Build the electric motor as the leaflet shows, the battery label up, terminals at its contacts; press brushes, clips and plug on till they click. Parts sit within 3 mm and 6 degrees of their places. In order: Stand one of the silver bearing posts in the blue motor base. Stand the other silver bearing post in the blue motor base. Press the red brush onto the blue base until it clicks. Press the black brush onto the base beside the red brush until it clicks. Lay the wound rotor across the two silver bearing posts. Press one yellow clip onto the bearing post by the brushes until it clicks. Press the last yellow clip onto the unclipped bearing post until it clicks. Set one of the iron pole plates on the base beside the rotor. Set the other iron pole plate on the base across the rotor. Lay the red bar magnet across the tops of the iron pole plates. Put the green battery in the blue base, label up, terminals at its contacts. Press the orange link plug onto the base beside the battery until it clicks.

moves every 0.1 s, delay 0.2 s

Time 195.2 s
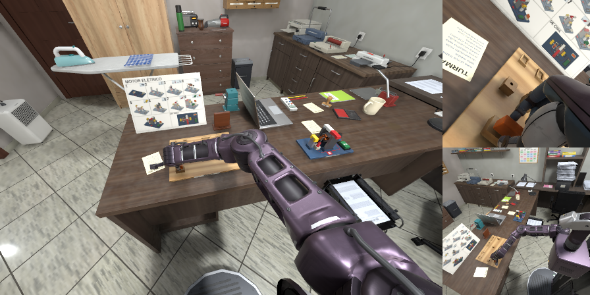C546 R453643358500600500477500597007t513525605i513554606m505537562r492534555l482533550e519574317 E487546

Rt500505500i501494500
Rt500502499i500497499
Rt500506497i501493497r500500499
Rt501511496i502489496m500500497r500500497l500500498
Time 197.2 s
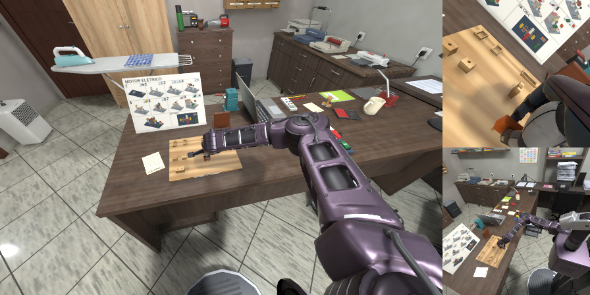C546 R490633364499600500474500596001t513530604i514549605m505538553r492534548l482534543e558562319 E487546

R554499508500498500500e541493484
R555499508500498500500e538492483
R555498508500498500500e534492483
R550499507e528493484
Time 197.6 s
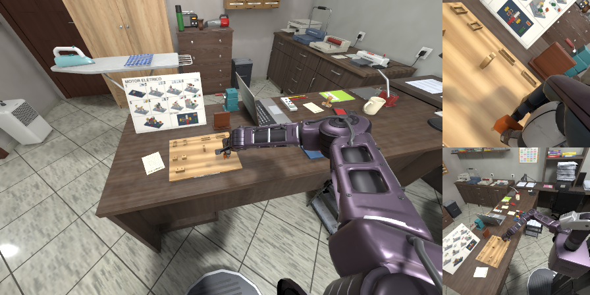C546 R512634368500600500471500596001t513530604i514549605m505538553r491535547l482535543e574560313 E487546

R544498507500499499500e523495486
R536499505e517497489
R525499503
R515497502500500500500
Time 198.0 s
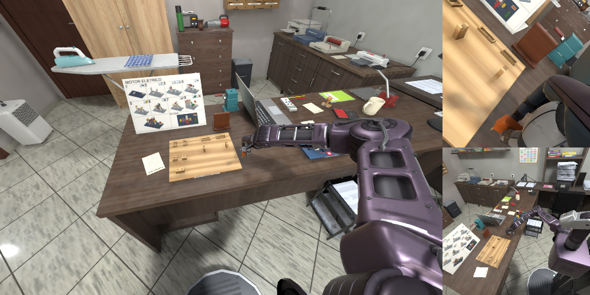C546 R532633371500600500469500595001t513530604i514549605m505538553r491535547l482535543e584558308 E487546

hold
hold
hold
hold
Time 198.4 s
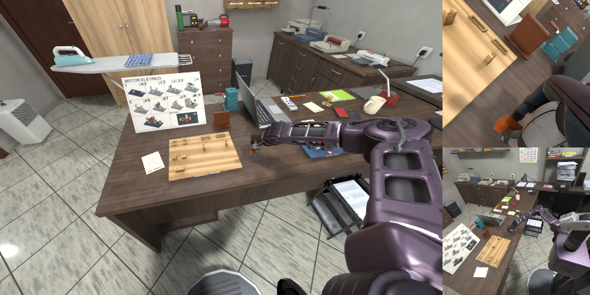C546 R537632372500600500469500595001t513530604i514549605m505538553r491535547l482535543e585557306 E487546

hold
B502498499
B507491497
R500500500 B514481493
B521472489
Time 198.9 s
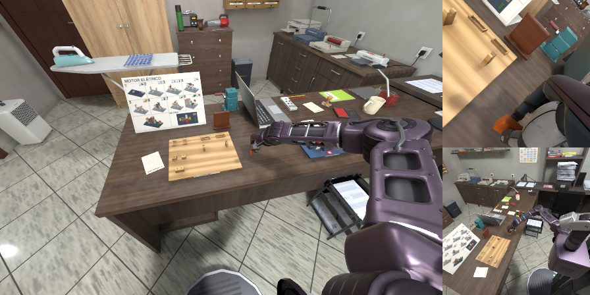C546 R538631373500600500469500595001t513530604i514549605m505538553r491535547l482535543e586557307 E487546

B527463485
B532456482
B536449480
B539446479
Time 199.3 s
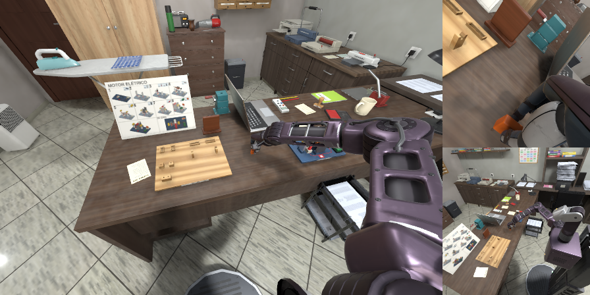C546 R538632372500600500469500595001t513530604i514549605m505538553r491535547l482535543e586557307 E487546

B539445479
B539446478
B538447479
B535452481
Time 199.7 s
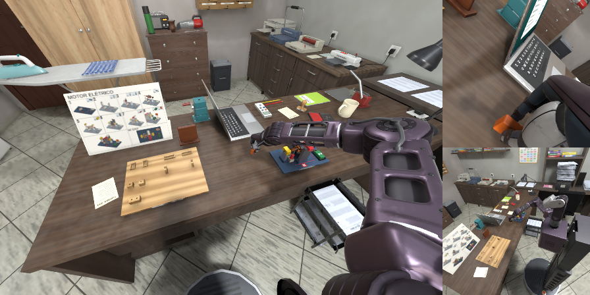C546 R538632372500600500469500595001t513530604i514549605m505538553r491535547l482535543e582557304 E487546

B531458484
B526464486
B519474490
B512484493
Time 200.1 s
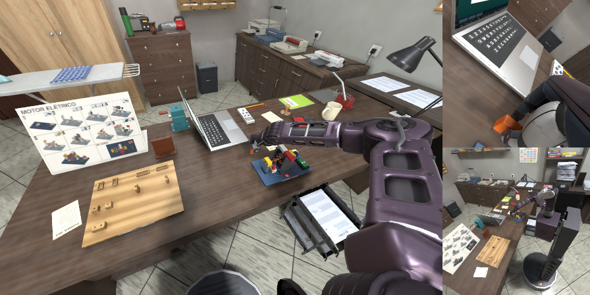C546 R537632372500600500469500595001t513530604i514549605m505538553r491535547l482535543e585556305 E487546

hold
hold
hold
hold
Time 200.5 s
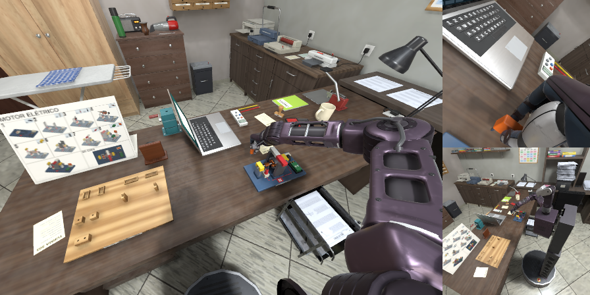C546 R537632372500600500469500595001t513530604i514549605m505538553r491535547l482535543e585556306 E487546

hold
hold
hold
R500498499
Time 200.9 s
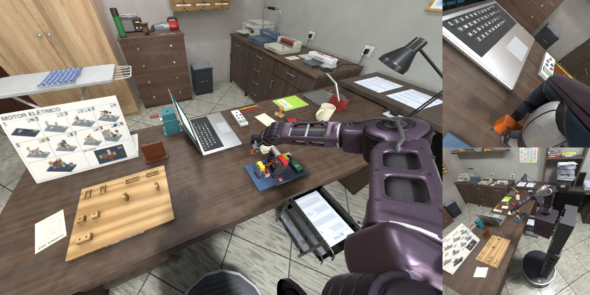C546 R537632372500600500469500595001t513530604i514549605m505538553r491535547l482535543e585557306 E487546

R505496504
R512493511
R519491520499500500500
R526491526
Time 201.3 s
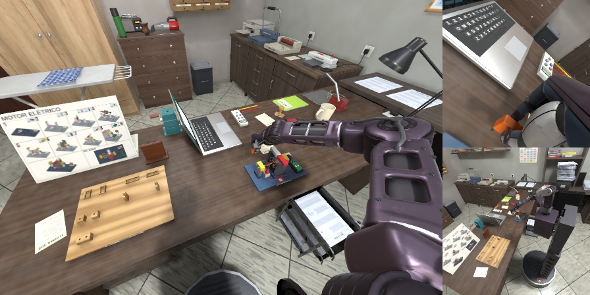C546 R540631374500600500469500595001t513530604i514549605m505538553r491535547l482535543e585556306 E487546

R537491525499499500500
R547493517
R553497505500499500500
R554502495501498500500t503512496r500501500
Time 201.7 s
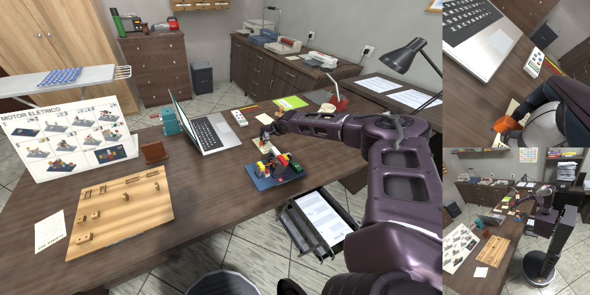C546 R554628384500600498468502595001t513530604i514549605m505538553r491535547l482535543e586557306 E487546

R551505488
R545507485502499499500
R533508486
R523510488
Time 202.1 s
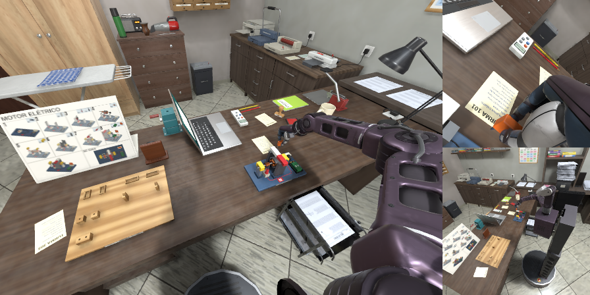C546 R574630381500600499466501594001t514529605i514549605m505538553r491536547l482535543e593561299 E487546

R511512493
R503513497
R499509499e497503503
Re498500503
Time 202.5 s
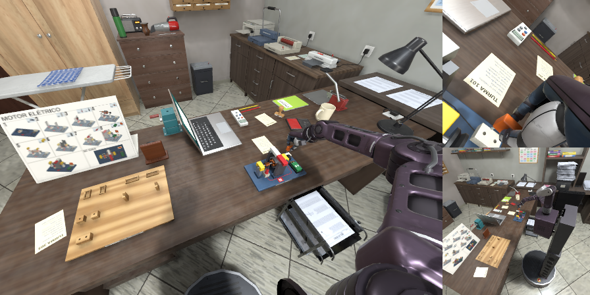C546 R581634378500600500466500594001t515529605i514549605m505538553r491536547l482535543e596564296 E487546

hold
hold
hold
R499500499500498500500t500512496
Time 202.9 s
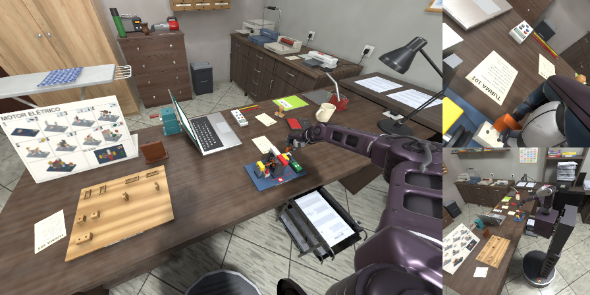C546 R580635378500600500466500594001t515529605i514549605m505538553r491536547l482535543e595563297 E487546

R499502499500496500500
R499504499500495500500
R500505499500496500500
R500505499
R499505499
